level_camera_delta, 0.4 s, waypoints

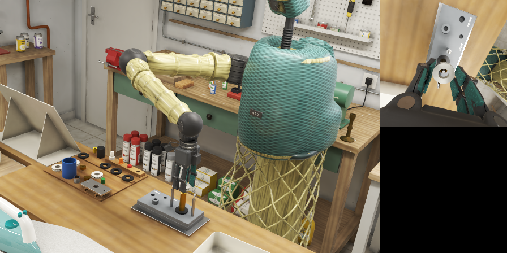R 61 882 1541, 0 100 0, 56 0 83, 45. Camera 1042, 4 39 92, 100 -9 0

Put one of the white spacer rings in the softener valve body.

R500535500500500500494
